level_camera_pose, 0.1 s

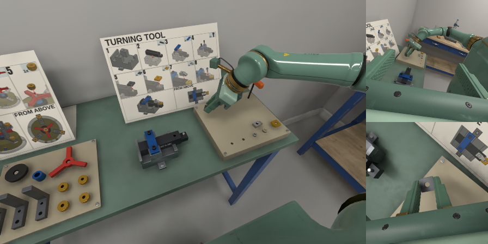R 92 422 428, -47 87 15, 28 -1 96, 24. L -334 129 153, 91 7 41, 41 -12 -90, 110. Base. Head -21 50. Camera 484, 0 76 64, 100 0 0
R523605357453587515528499596024 L417532288591507541541488410110 B500500500 E500500

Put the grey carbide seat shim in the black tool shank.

R518604352451587506513501599000 L416532288
